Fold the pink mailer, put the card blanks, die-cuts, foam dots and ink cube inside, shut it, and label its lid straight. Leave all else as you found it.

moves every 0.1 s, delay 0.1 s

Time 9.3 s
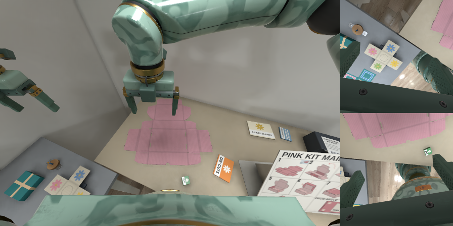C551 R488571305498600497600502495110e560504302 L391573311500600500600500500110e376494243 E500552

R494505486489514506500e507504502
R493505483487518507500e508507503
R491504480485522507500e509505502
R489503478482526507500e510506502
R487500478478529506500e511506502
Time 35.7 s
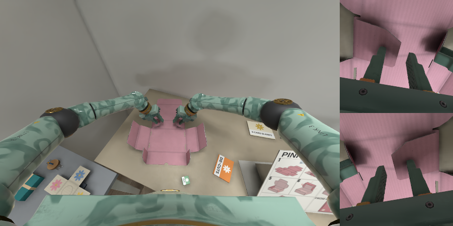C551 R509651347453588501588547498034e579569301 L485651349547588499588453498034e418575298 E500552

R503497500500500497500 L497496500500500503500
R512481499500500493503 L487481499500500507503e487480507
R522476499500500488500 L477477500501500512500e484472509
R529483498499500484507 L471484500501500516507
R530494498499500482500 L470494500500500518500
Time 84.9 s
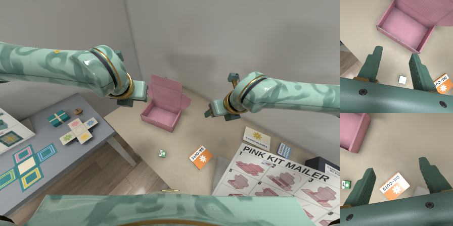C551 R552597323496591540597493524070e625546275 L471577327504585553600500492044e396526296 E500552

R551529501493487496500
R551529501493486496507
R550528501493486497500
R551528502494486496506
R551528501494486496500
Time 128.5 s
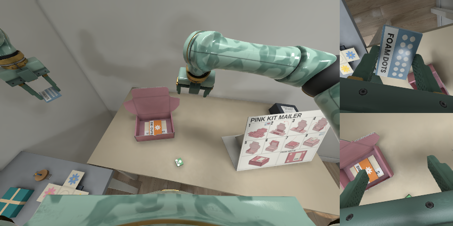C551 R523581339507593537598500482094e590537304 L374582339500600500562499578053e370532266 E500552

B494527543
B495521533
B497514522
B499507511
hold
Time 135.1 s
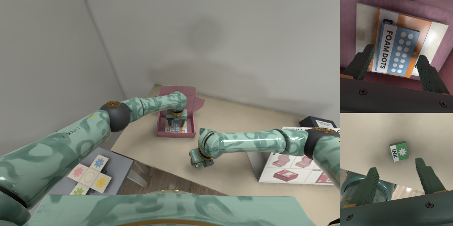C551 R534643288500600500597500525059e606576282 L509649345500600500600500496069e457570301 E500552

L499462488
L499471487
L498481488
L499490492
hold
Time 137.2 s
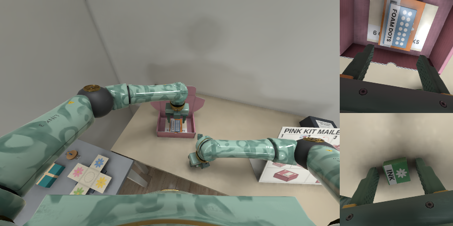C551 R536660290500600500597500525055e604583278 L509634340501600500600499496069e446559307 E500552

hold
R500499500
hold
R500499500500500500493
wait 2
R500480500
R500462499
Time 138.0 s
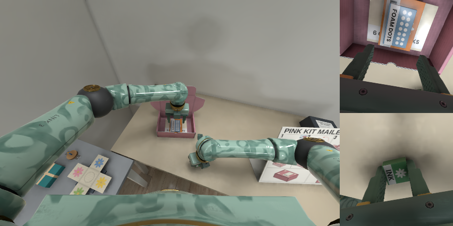C551 R536659289500600500597500525033e604583278 L509634340501600500600499496069e446559307 E500552

R499462499
R500473499
R500487499
hold
hold
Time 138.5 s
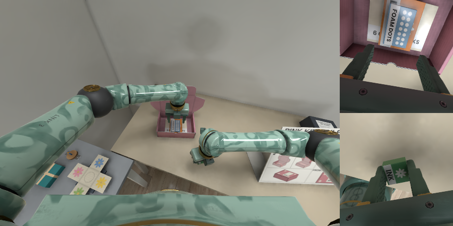C551 R536645290500600500597500525033e607577281 L509634340501600500600499496069e446559307 E500552

hold
R500499500 B503499495
B508498488
L501500501500500501500 B509497485
B507498489
hold
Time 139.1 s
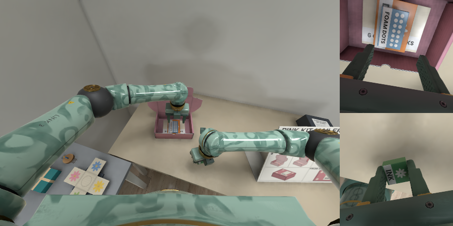C552 R536645290500600500597500525033e607577281 L509634339500600500600500496069e447559307 E500552

hold
hold
hold
R500500500
hold
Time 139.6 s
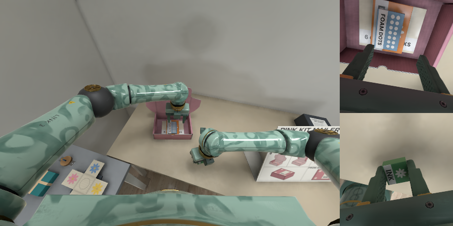C551 R536645290500600500597500525033e607577281 L509634340500600500600500496069e447559307 E500552

hold
R475493500500506500500 L474498499500500500505
R452487504500511500500 L449496500500500500510
R449486522500511500500 L436496501
R460489540500508500500 L436496500500500500504
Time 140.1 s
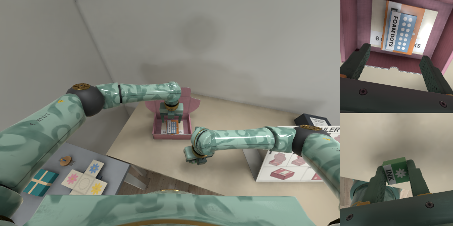C551 R523641291500600500599500515033e593578290 L495633340500600500600500496079e429558307 E500552

R473492552500506501500 L440496499
R480493559501505501500 L440495499499500500505
R482493561501504501500 L440495499
R482494561501504501500 L444496499
R483495559501504501500 L456497499
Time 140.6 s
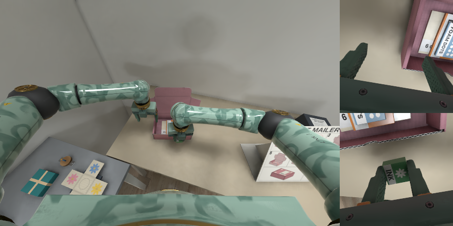C551 R510638317500600499600500506033e580574298 L466631339501600500600499496088e407555301 E500552

R486497554501504500500 L470498499
R490503540 L485499500
R494508523502501501500 L495499500500500501503
R499507510
hold
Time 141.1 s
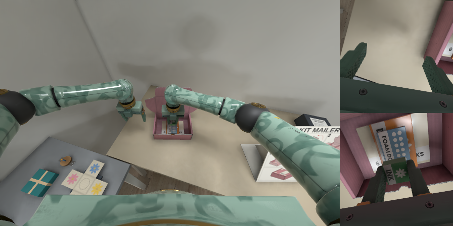C551 R503639340500600499600500500033e564572302 L452630339500600500600500496091e398554296 E500552

L500500499
R500500500
hold
hold
hold
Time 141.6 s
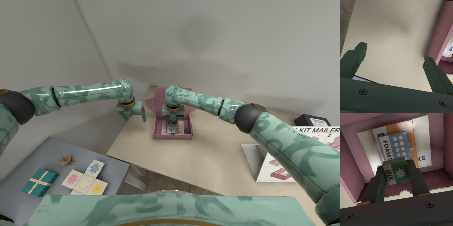C551 R503640341500600500600500500033e563572302 L452630339500600500600500496091e398554296 E500552

hold
R500510500
R501521500
R500526499500501500500
R500525500
R500519500
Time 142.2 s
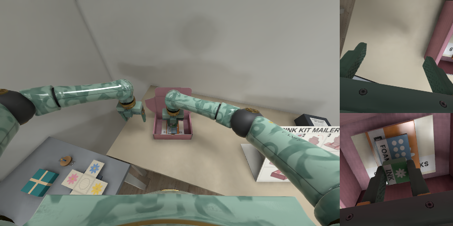C551 R504648341500600500600500499033e561576300 L452630339500600500600500496091e398554296 E500552

R501512500
R501505500
R500501499500500500515
hold
hold
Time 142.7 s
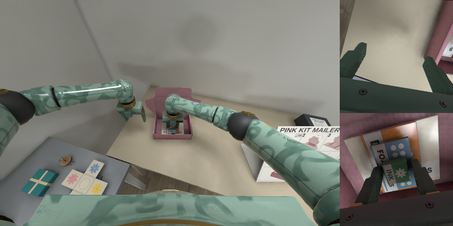C551 R504653341500600500600500499048e559578299 L452630339500600500600500496091e398554296 E500552

R500499500
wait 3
R500473497 L500475500500500500484
R500446493500500500497 L500450499500500500469
R501436488 L500438499
R500437483499500499496 L500439498500500500484
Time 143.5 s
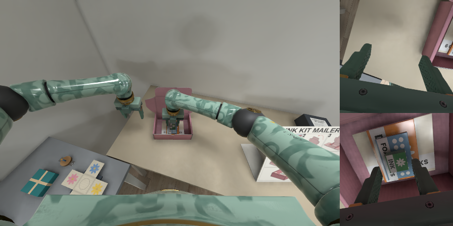C551 R503642340500600501600500499047e564574301 L452620339500600500600500496062e396549296 E500552

R500437488 L501440500500501500500
R500435495499500500497 L501442502500504500491
R500433498 L504449507500513499500
R502434499499498500497 L508460512501524498500
R506438503500492500500 L511476516502530496500
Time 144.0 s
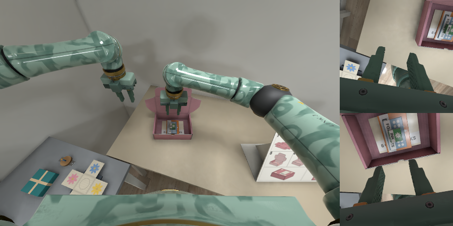C551 R503608336499600501600501499040e571556307 L453590341501600501599499487037e395532296 E500552

R512443508501485501500e510470502 L511490518503532496500
R521460514502476502500 L511497518504533496500
R527478519502468503500 L512499518504533496500
R531492521503464503500 L512499517504533496500
R530497521504464504500 L512499517504532496500
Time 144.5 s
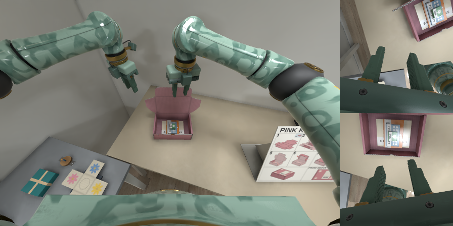C551 R512584342495600503594503533037e577544308 L459583350510599503575495434037e400536300 E500552

R529499520504464504500e514521493 L511500517504532496500
R530500520504464503500e510520494 L511501517504533496500
R530500520504464503500e507517494 L511507517504533497500
R529501520504464503500 L510515516504531497500
R529505519504465503500 L508530511503522497500
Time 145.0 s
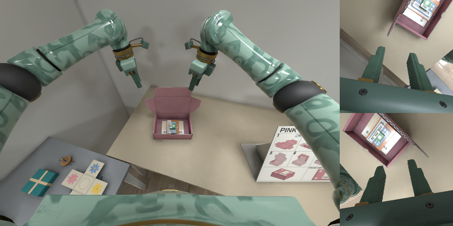C551 R527583353485599503553505585037e584554304 L465585360518598500523496403037e409542304 E500552

R528512518504466503500 L504542506502513498500
R521528514503474502500 L502539503
R514543510502483502500e491532492 L500528501501502500500
R506542504502492501500 L500514500
R501531501 L500504499
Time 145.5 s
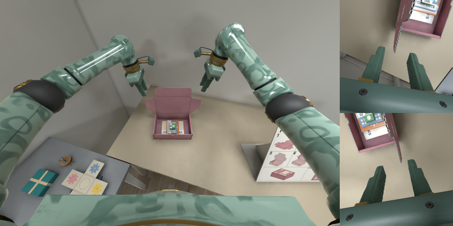C551 R540595362479598498503503600037e583564302 L467602363521598498499498400037e414553304 E500552

R499515499501500499500
R500505499
hold
hold
R497512501500500500495 L503513502500500500495
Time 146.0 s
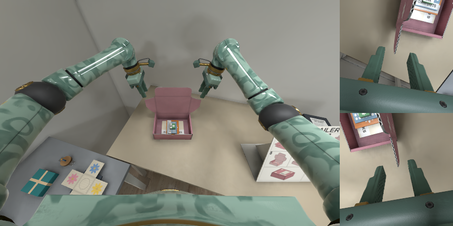C551 R541603362479598498500502600037e581570300 L467603363521598498499498400037e414554304 E500552

R494525502500500500483 L505526503500500500483
R492532502 L507532502
R493530500501502500473 L506529500500498500490
R495518496501512500500 L505518496501489500500
R498505492501521500500 L502505492502479500500
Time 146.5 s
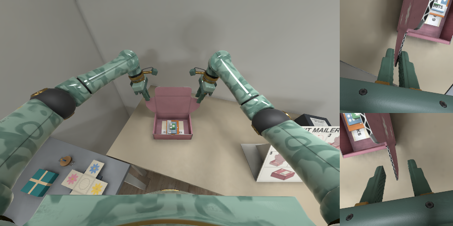C551 R538617362479598499503502600029e578576297 L470616363521598498502498400010e418561303 E500552

R499499490501526500500 L501500490501474500500
R498499490501527500500e509512489 L501499490501473500500
R497500491501526500500 L503500491501474500500
R496500492501526500500 L504500491501474500497
R495500492501526501497 L505500491500473499509
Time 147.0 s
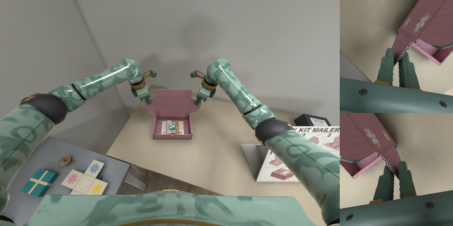C551 R537617358482598510545500589010e583581293 L471617360519598510543501410010e411562301 E500552

R494500492501526501508 L506499492500473499500
R494500493501527501500 L506499493501473499500
R493500493500527501500 L506500493501474499500
R492500494500526501500 L507500494501474499500
R492500495501526501500e492505498 L508500494501474499500
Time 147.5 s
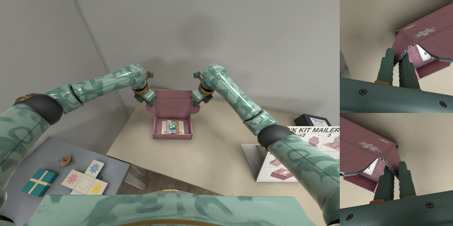C551 R534617354488597519582499557009e584584290 L473617356512597519581501441010e409561300 E500552

R492500495501526501500e490506499 L508500495501473499500
R491500495501527501500 L509500495501473499500
R490500496501526501500 L509500496500474499500
R491500498501526501500 L509499498501474499500
R491500499501527502500 L509500498501473498500
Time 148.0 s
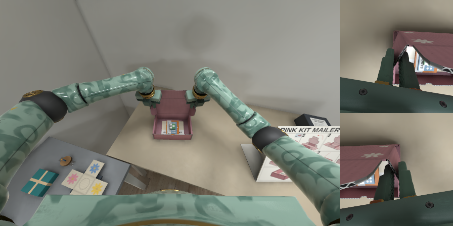C551 R530617352498597525599499512009e580586290 L477617354503597525599501487010e413560303 E500552

R491501499501524502491 L508500499501476498490
R495501498 L504500498501488499500
R499502497502500499500 L501501497503499501500
R501504493507497499500 L498503495507503502500
R502507489511498499500 L498505490511503501500
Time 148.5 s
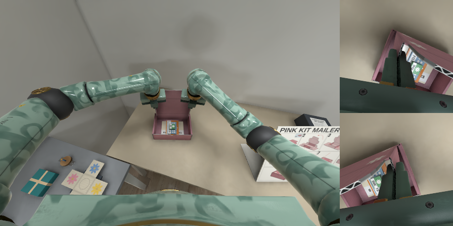C551 R527617351503596528598502482002e577587290 L480617352497596528599498517002e417559304 E500552

R502511485517498498500 L498510485517502501500
R502514482521498498500 L498513482521501502500e487514490
R502515483519499499500 L498513483519500501500
R503514488514499499500 L499512488514500501500
R503513491512499499500 L499511491512500501500
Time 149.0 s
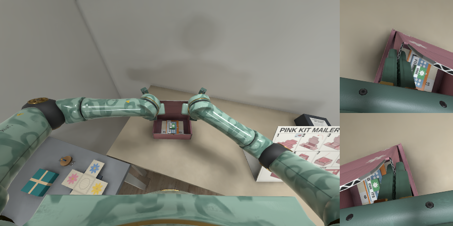C551 R527621344503582558599506487002e586595278 L479622346498582558599494511002e410566299 E500552

R503514491512500499500 L498512491512501501500
R503517489515500499500 L498515490515501501500
R503519488516500498500 L498517490517500501500e502521489
R503514492510500499500 L498512493511499501500
R502508497 L498503495503499501514
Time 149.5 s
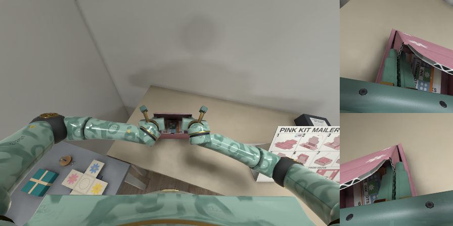C551 R527628339502560580599507491002e593599268 L479628340499561580600493507002e410576294 E500552

L497492487498501502500
L495484474499503503500
L483487470503504504500e480501488
L473493475505506505508e471492488
L476497489496513504500
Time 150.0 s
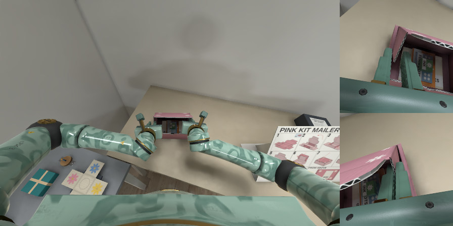C551 R527628338502557582599508492002e594599267 L476624330500557582600496503016e405578290 E500552

L485498503485520502509
L490497509479524500500
L491496509478525500509
L492495508481526502500e483445499
R502504500497500499500 L494495508485528505509
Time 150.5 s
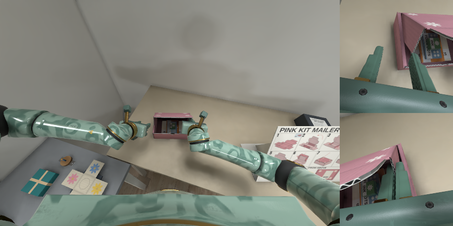C551 R528629338502557582599508492002e594599267 L467623330524574563595496469042e387554288 E500552

L497495509493529508500
L499497509501529510508
L502499507508527512500e506489506
L504501506514525512507e502504502
L506502505518524512500e500512500
